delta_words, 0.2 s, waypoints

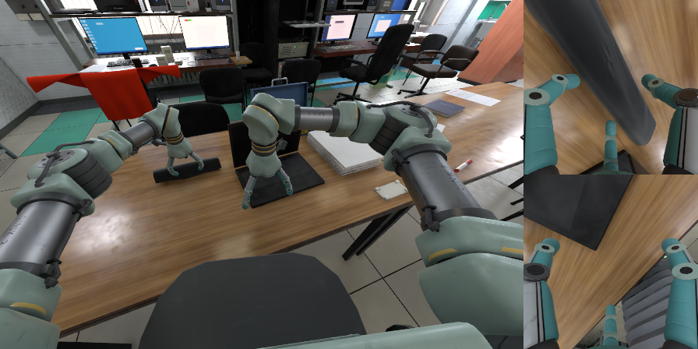R 5 415 352, 0 100 0, 36 0 -93, 142, tips 0 -82 146, 71 41 147, -71 41 147. L -317 501 551, -6 98 16, -36 -17 92, 94, tips 0 55 147, 48 -27 146, -48 -28 146. Base. Head -6 45. Camera 1303, 0 71 70, 100 0 0

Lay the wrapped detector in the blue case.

R right 0t500499500i500500500m500500500 L right 2 down 22 near 4 tipnear 2 tipright 1 open 1t500500500i500500500m499500500 B500500500
